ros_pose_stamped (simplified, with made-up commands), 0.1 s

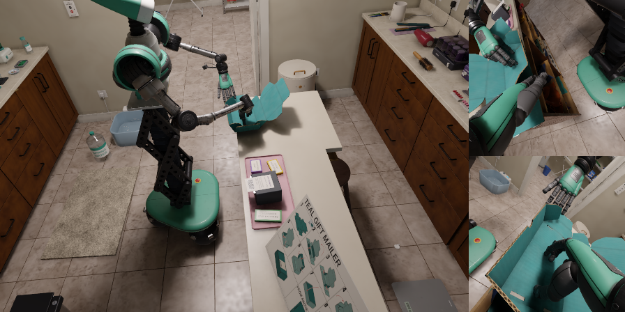R 444 -39 897, 1 0 -100, -7 100 0, 60, tips 16 9 124, 24 87 125, 6 81 124, -10 40 62, -21 39 57. L 345 233 907, -3 20 -98, -16 97 21, 30, tips 56 -104 74, 27 -144 97, 5 -154 102, -16 -144 99, -40 -123 85. Base. Camera 409 -1493 2007, -2 73 -68, 100 -5 -8
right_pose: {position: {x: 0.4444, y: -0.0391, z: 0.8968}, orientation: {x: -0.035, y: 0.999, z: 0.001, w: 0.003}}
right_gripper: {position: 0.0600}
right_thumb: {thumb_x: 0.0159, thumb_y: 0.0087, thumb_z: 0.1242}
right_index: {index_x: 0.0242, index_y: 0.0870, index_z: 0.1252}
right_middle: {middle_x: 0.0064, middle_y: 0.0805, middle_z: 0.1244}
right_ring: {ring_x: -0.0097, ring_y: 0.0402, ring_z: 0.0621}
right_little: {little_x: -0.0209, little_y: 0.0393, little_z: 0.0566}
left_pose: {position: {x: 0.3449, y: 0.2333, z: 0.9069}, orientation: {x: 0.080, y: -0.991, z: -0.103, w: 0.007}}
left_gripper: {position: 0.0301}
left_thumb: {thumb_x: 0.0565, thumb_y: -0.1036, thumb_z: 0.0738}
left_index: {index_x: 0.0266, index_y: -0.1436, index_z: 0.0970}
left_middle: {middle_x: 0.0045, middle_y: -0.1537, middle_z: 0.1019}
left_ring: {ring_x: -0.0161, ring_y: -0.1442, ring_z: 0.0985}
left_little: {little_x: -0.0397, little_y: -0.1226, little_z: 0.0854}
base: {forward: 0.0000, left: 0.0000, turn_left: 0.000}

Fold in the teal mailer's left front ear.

right_pose: {position: {x: 0.4438, y: -0.0400, z: 0.8845}, orientation: {x: -0.035, y: 0.999, z: 0.001, w: 0.001}}
right_gripper: {position: 0.0452}
right_thumb: {thumb_x: 0.0149, thumb_y: 0.0122, thumb_z: 0.1242}
right_index: {index_x: 0.0232, index_y: 0.0835, index_z: 0.1252}
right_middle: {middle_x: 0.0064, middle_y: 0.0826, middle_z: 0.1252}
right_ring: {ring_x: -0.0098, ring_y: 0.0403, ring_z: 0.0607}
right_little: {little_x: -0.0209, little_y: 0.0393, little_z: 0.0552}
left_pose: {position: {x: 0.3719, y: 0.2236, z: 0.9082}, orientation: {x: 0.081, y: -0.991, z: -0.104, w: 0.009}}
left_gripper: {position: 0.0303}
left_thumb: {thumb_x: 0.0560, thumb_y: -0.1041, thumb_z: 0.0749}
left_middle: {middle_x: 0.0046, middle_y: -0.1533, middle_z: 0.1020}
left_ring: {ring_x: -0.0178, ring_y: -0.1452, ring_z: 0.0970}
left_little: {little_x: -0.0401, little_y: -0.1230, little_z: 0.0851}
base: {forward: 0.0001, left: 0.0002, turn_left: 0.000}
